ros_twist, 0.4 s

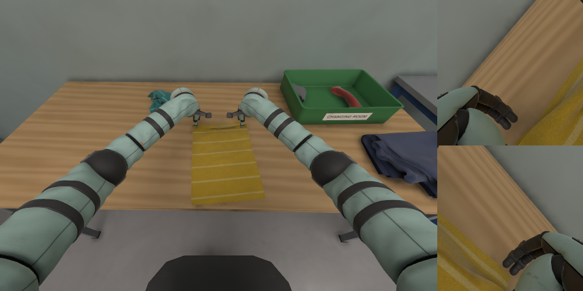R 686 -99 35, 0 0 -100, 100 3 0, 34, tips 13 16 105, 18 63 105, 3 63 105. L 686 95 35, 0 1 -100, -100 3 0, 35, tips 13 -15 105, 17 -63 106, 4 -63 105. Base. Head 0 43. Camera 154 0 541, 62 0 -79, 0 -100 0

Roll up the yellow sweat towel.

right_twist: {linear: {x: -0.009, y: -0.002, z: 0.031}, angular: {x: 0.00, y: 0.00, z: 0.00}}
right_gripper: {position: 0.034}
right_thumb: {thumb_x: 0.000, thumb_y: 0.000, thumb_z: 0.000}
right_index: {index_x: 0.000, index_y: 0.000, index_z: 0.000}
right_middle: {middle_x: 0.000, middle_y: 0.000, middle_z: 0.000}
left_twist: {linear: {x: -0.008, y: -0.001, z: 0.030}, angular: {x: 0.00, y: 0.00, z: 0.00}}
left_gripper: {position: 0.035}
left_thumb: {thumb_x: 0.000, thumb_y: 0.000, thumb_z: 0.000}
left_index: {index_x: 0.000, index_y: 0.000, index_z: 0.000}
left_middle: {middle_x: 0.000, middle_y: 0.000, middle_z: 0.000}
cmd_vel: {linear: {x: 0.000, y: 0.000}, angular: {z: 0.000}}
head: {pan: 0.00, tilt: 0.00}
